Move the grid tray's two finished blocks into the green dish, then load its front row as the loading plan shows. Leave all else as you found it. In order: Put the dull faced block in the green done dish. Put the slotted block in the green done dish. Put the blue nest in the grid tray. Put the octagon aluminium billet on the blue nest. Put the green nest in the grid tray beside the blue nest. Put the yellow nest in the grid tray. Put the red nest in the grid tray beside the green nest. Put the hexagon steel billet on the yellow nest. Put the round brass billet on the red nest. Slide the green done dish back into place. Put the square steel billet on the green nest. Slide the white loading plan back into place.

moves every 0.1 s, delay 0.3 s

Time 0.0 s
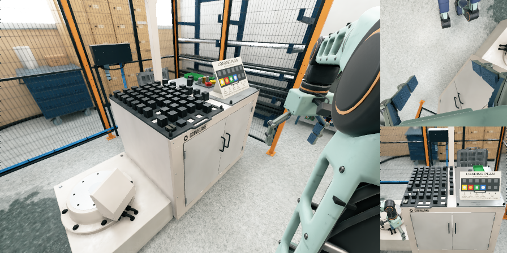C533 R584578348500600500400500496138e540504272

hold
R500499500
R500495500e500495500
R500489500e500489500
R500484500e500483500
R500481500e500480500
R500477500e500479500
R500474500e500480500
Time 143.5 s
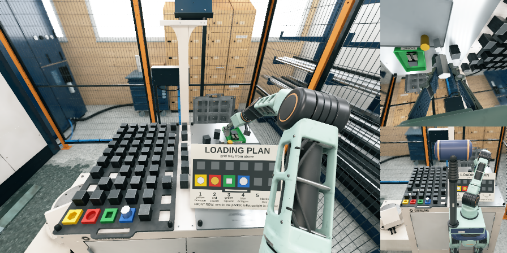C533 R555621436476578558408500461029e560534317

R453494476495503498500
R452496475495502498500
R453497475495503499500
R452499474496503499500
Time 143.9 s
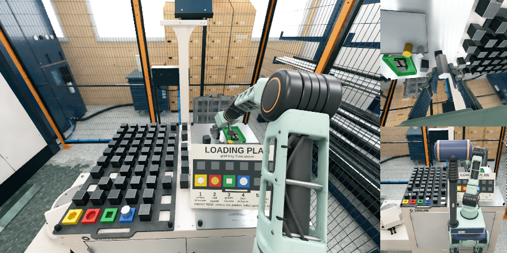C533 R534618426480582554406500465029e545523310

R453499474497503499500
R453500474497503499500
R453501475497503499500
R452502474498503499500
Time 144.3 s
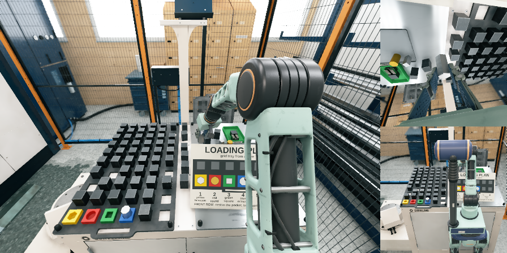C533 R512617415484585549405500470029e531517304

R453502474498503500500
R453503473499503500500
R454504473499503500500
R453504473500503500500
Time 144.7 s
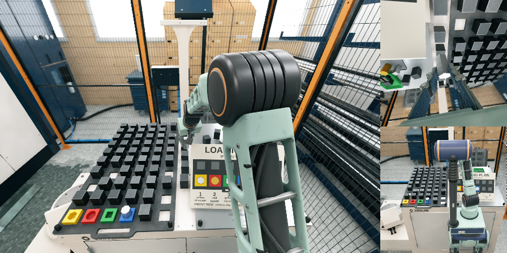C533 R491618404488587547403500474029e518514297

R454504474500504500500
R454506473500504500500
R454506473500503500500
R454506473501503500500
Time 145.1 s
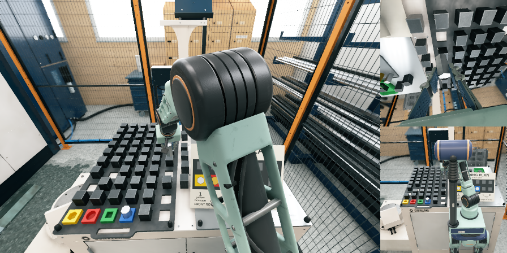C533 R471620392490588547402500479029e507513291

R454506473502503501500
R454507473503503501500
R455507473504503501500
R455507473504503500500
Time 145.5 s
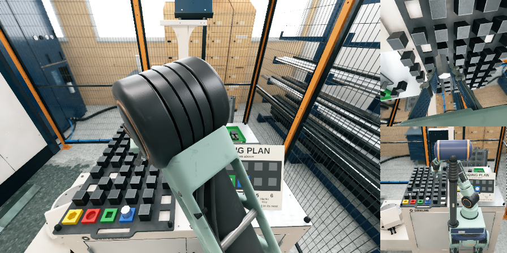C533 R450623381493587548401500485029e494515284

R455507473505503500500e465518471
R454508473506502501500
R454509473507502501500
R455509474507503501500
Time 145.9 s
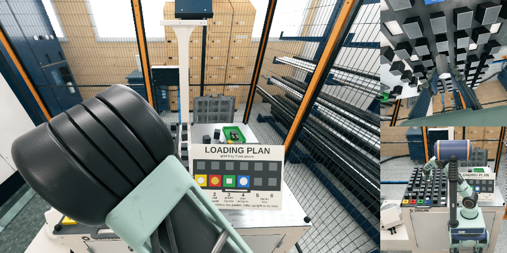C533 R430627369494585553401500489029e481520274

R455510474506503501500
R455510473504502500500
R455511473503501500500
R456513474501501501500
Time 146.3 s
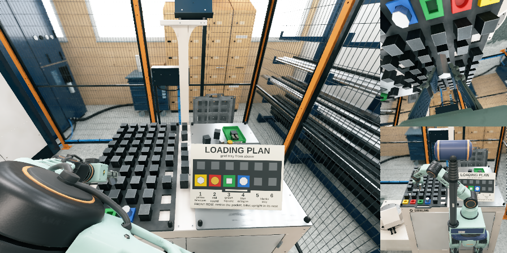C533 R409631357496579561400500494029e466530261

R456515474500501501500
R457517475500501501500
R458520476501501501500
R466523480
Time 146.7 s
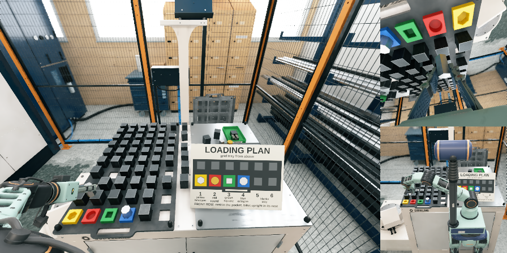C533 R389637346498577564400500497029e455544254

R474524485500500501500
R486519492
R495513497
R500505499
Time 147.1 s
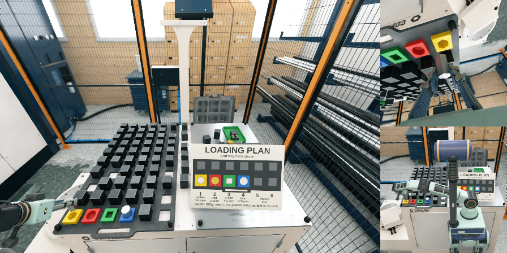C533 R373647336499577564400500499029e447560254

hold
R500498500
R500499500
hold
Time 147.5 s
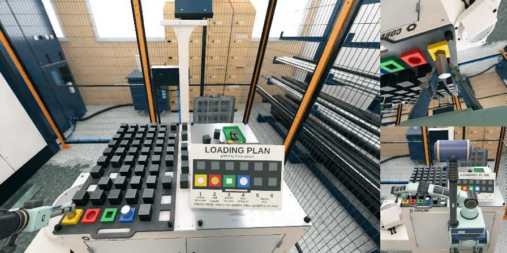C533 R370652335499577564400499498029e445566254

R500500499
R500501497
R501502497501500500500
R501502497
R501503498
R501504499
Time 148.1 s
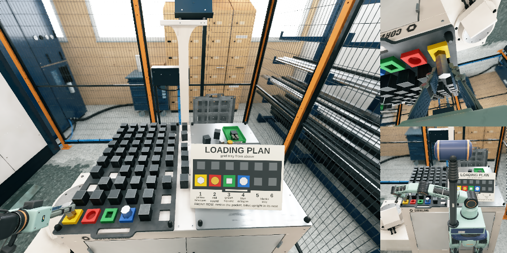C533 R370652334498577564400499498029e445567254

R501504500
R500504500
R500504500
R500504499
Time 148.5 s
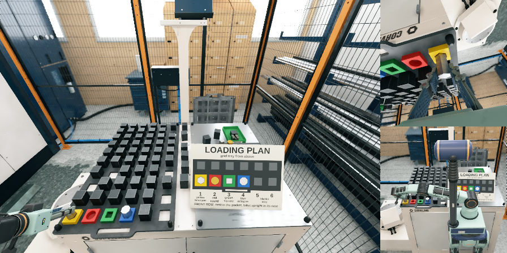C533 R370654334499577564400499498029e444567253

R500504499
R500504499
R500504500
R500504500
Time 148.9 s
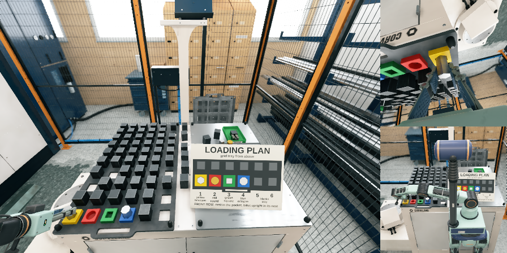C533 R370656334499577564400499499029e444569253

R500504500
R500504500
R500504499
R501504499
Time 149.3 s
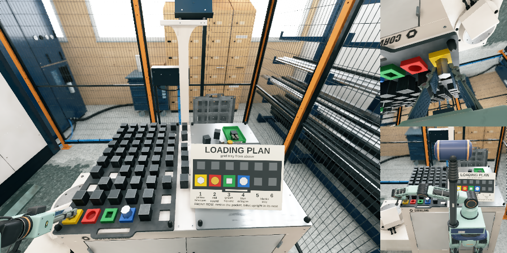C533 R370659334499577564400500499029e444570253

hold
hold
R500500500500500500500
hold
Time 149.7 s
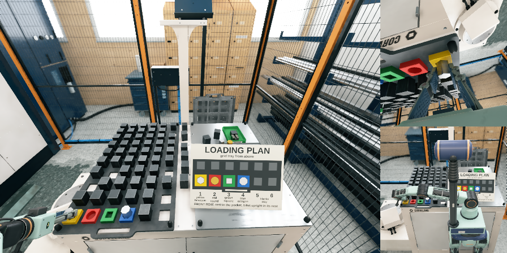C533 R370660334498576565400499498029e443571253

hold
hold
R500499500
hold
hold
hold
R500500500500500500510
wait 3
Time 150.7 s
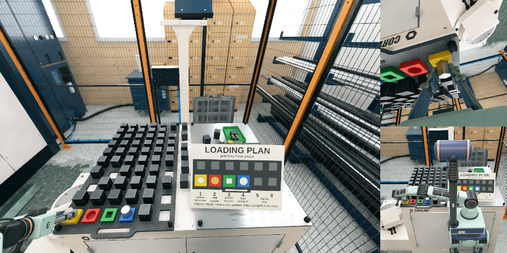C533 R370660334498576565400499498029e443571253

R500500500
R500496500
R501491500500501499500
R501483499
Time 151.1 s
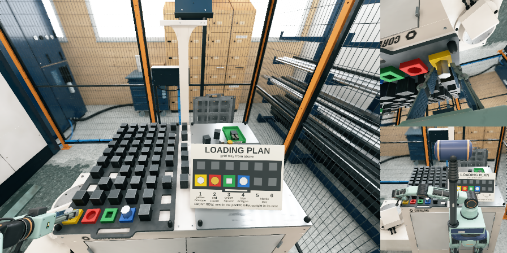C533 R370660334498576565400499498040e443571253

R502477502
R510477509
R521481517500500500513
R531485526499499500500
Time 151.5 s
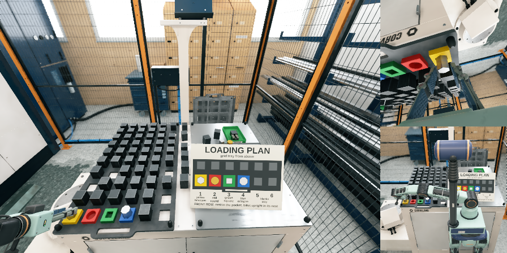C533 R370655334499576565400500499040e444569253

R538489532499498500500
R542493535499497500500
R542495534498497500500
R542496534496497499500
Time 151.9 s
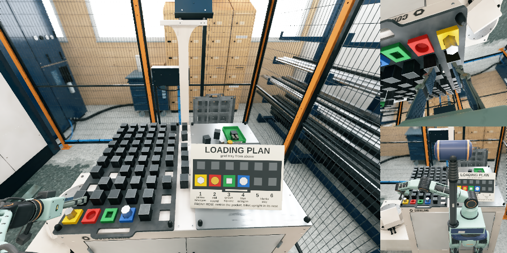C533 R381647343498577564400500498051e448558254

R542498534493497499500
R543499536491497499500
R542499535490496499500
R542499534491496498500
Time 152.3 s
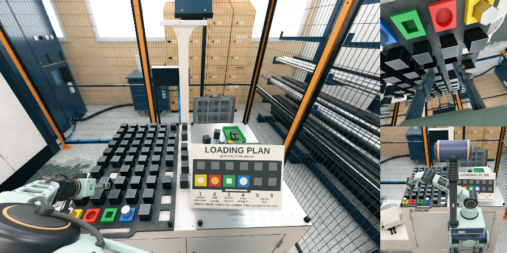C533 R400645358495580560400500493053e455545261

R542499535492496499500
R542501535493496499500
R542501535495495499500
R542501534496495499500
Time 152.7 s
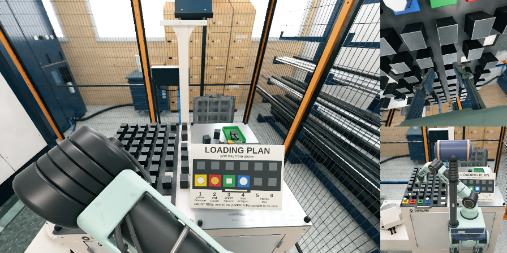C533 R418645373494587549401500487053e466535280

R543500535497495500500
R543500535498495500500
R543500534499495500500
R543500533499495500500
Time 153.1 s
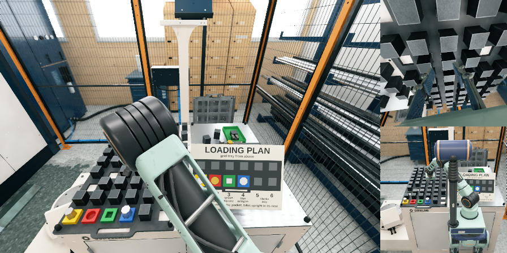C533 R437645389492590542402501480053e480531297

R543500532499495500500
R545500532500495500500
R544500532500495501500
R545500531501495501500
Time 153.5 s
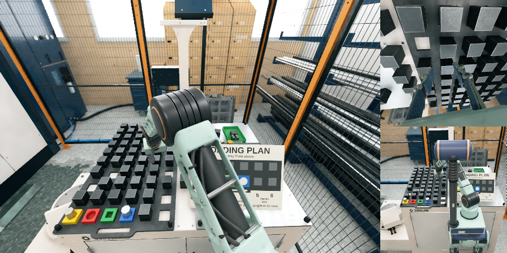C533 R457645403489591540404500472053e495531310

R546499530502495501500
R546498529502495501500
R547498528502495501500
R549498527503495502500
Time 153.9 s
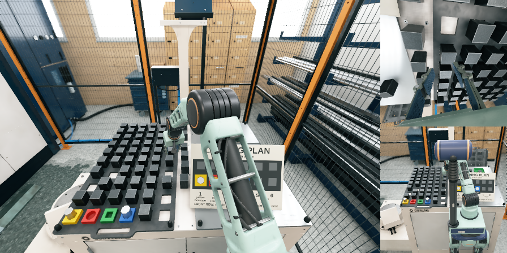C533 R477645417485591539407500464053e511533320

R549498526504495502500
R549497524505495502500
R550497522505496503500
R551496520506496504500
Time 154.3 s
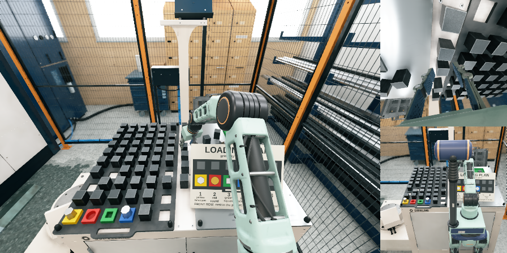C533 R498644429481589541410500457053e528537326

R552495518506496503500
R552494515505496503500
R552494512503496503500
R554495511502497502500
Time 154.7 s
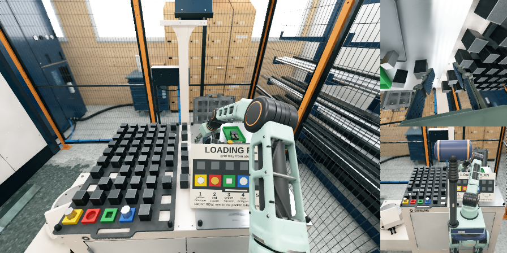C533 R520643438474585546413500451053e547543328

R554497511501497501500
R553499510500497500500
R552502510500498500500
R545507508
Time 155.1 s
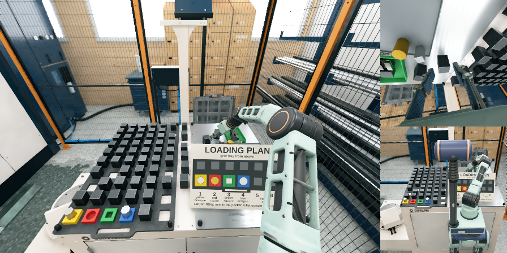C533 R544640443469582548416500446053e564551328

R536511506
R520512504
R508511503
R502506501500500499500
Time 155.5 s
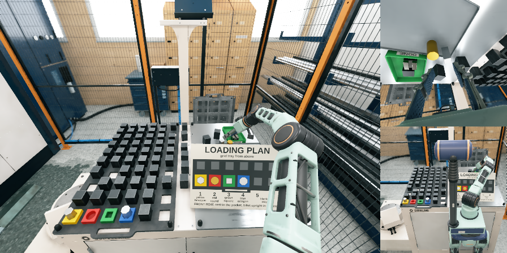C533 R565642447467582547417499444053e572563330

hold
hold
hold
R499504501
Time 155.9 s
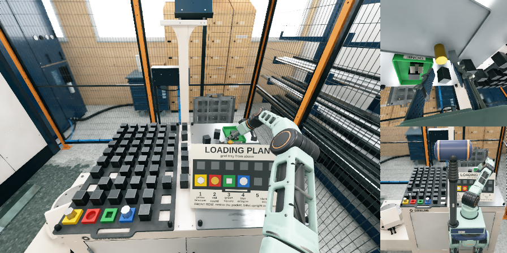C533 R569645448468582547417499444053e574570331

R499508501501500500500
R499516501
R500521500
R499521501
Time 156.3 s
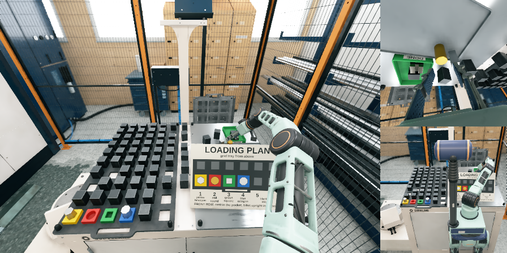C533 R569646448468582547417500444053e573570331

R500517501
R500514500
R500509500
R500505499
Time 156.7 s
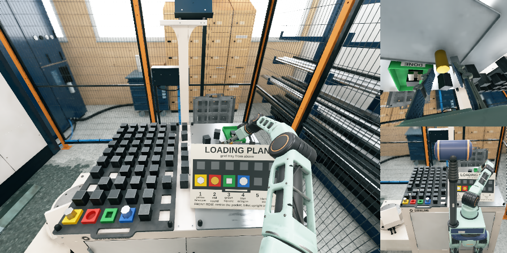C533 R569655448468582548417500444053e574574332

hold
hold
R500499500500499500473
hold
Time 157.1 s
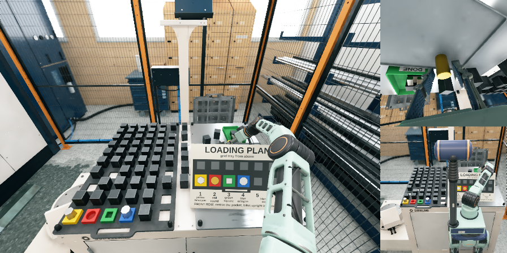C533 R569658448468582548417500444053e574576332

R500500500500500500500
hold
hold
hold
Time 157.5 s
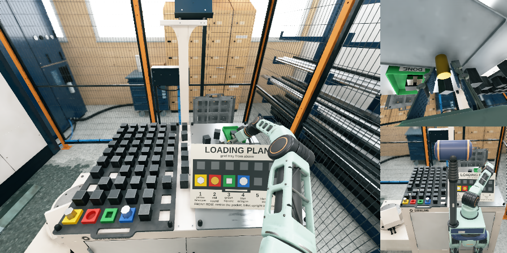C533 R569658448467582548418500443036e574576332

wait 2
R499495500
R499487500
R499472501
R496461501
R489452501501501500500
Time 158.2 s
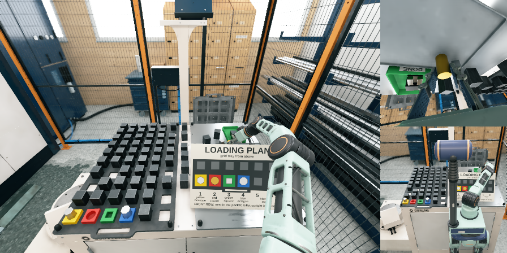C533 R569658448467582547418500443035e574576332

R479451501500502500500
R469456502500503500500
R459466504500503500500
R452478504500503500500
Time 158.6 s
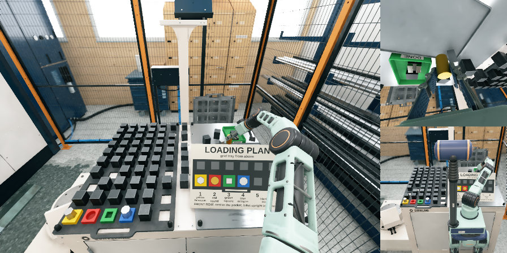C533 R566643448468582548417500444035e572567330

R448486504500503500500
R447493502500503501500
R446497500501503501500
R448500494501504500500
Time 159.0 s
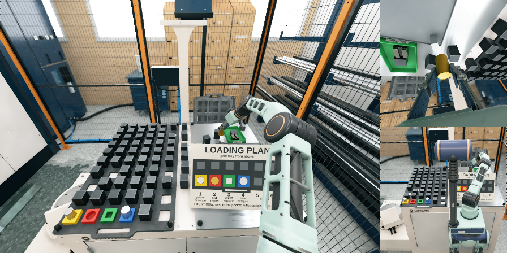C533 R549629450470582549415500448035e563554330

R448500487500504500500
R449499481499504500500
R450500477499504500500
R453500475498504499500
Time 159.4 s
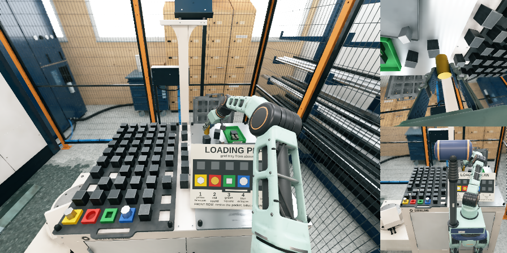C533 R526628450473582551412500453035e551547330

R453500471497504499500
R455499469497504498500
R456500468496505498500
R457500467496505499500
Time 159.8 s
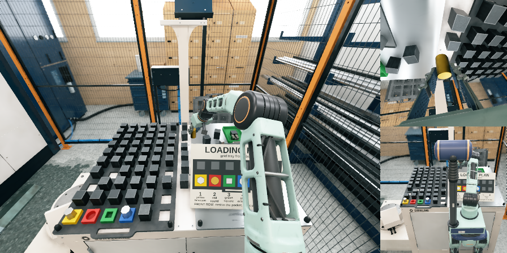C533 R503629441477583551409500459035e537537326

R458500465497505499500
R460499464498505499500
R459499463498505499500
R460500463498504499500
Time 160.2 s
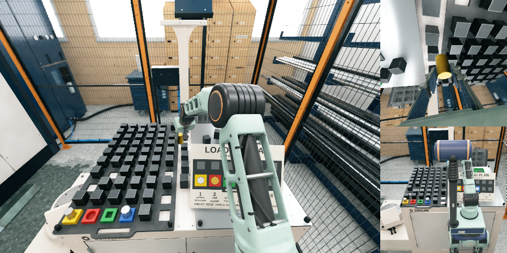C533 R484629428482586549406500465035e521530319

R461500463499504500500
R462500462500505500500
R462499461500505500500
R462500460500505500500
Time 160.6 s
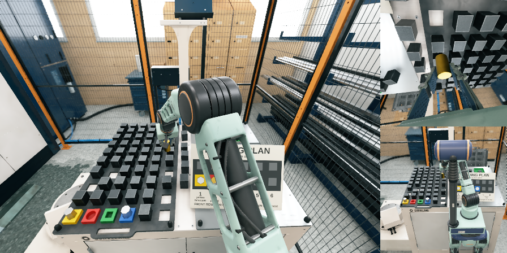C533 R465630412487587547404500472035e506525309

R463500461500505500500
R463500460501504500500
R463500460502504500500
R463502460503504500500
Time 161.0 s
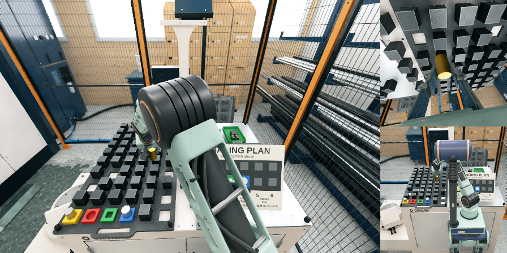C533 R449630395490587548402500480035e493523297

R463502461503504500500
R463503461503504501500
R463503461504504501500
R463505461504504500500
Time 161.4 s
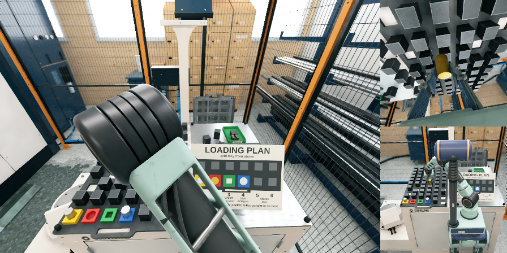C533 R432631378493586551401500486035e481523284

R463506461503503500500e478515473
R464508462502503500500e481516478
R464511461501503501500e481518480
R465515462501502501500
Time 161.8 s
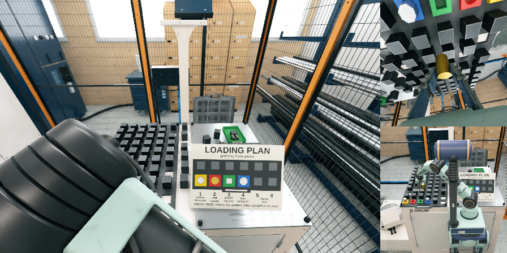C533 R415634361496583556400500493035e470528269

R466518464500502500500
R473522471
R481525480
R491521489
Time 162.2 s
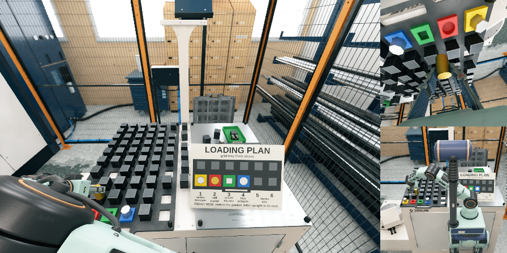C533 R399639344498582558400500497035e461536260

R498513496
R500506499
hold
hold
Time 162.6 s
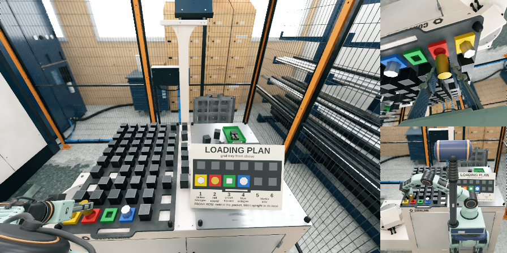C533 R390649335499582557400500499035e454546256

hold
R501498500
hold
hold
R501500499501500501500
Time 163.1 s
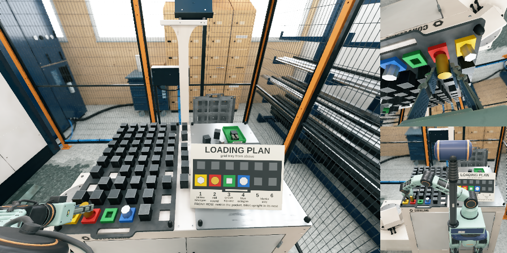C533 R390651335499582557400500498035e453547256

R502502499
R503502498501500501500
R502502498
R501502499
R501503500
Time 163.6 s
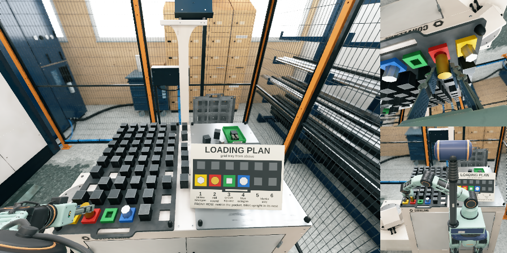C533 R390652335498582558400499498035e453547256

R501504500
R501504500
R500504500
R500504499
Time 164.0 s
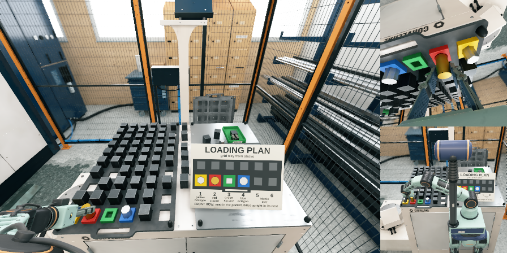C533 R391654334498581558400499498035e453547255

R500503499
R500503499
R500503500
R500504500
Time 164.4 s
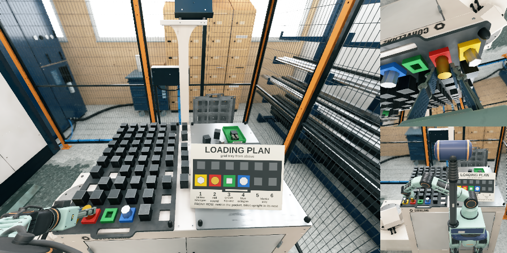C533 R391657334498581558400499498035e452549255

R501504500
R501503499
R500503499
R500502500
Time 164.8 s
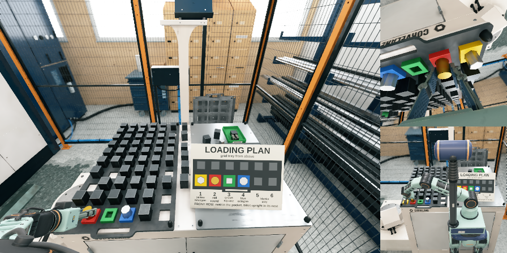C533 R391659334498581558400499498035e451550255

R500502500
hold
hold
R500499500
hold
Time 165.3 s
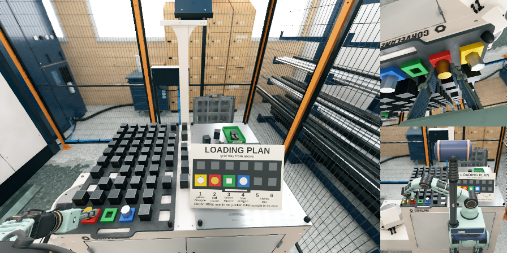C533 R390660334498581558400499498035e451551255

hold
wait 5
R500500500500500500511
hold
hold
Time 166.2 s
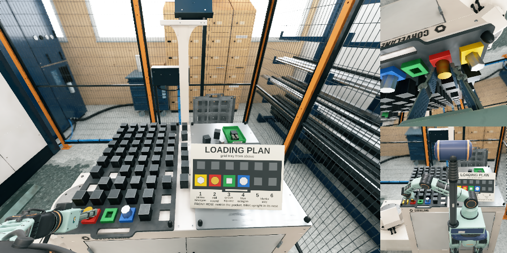C533 R391660334498581558400499498035e451551255

hold
R500499500
R500496500
R500491500
R500483500
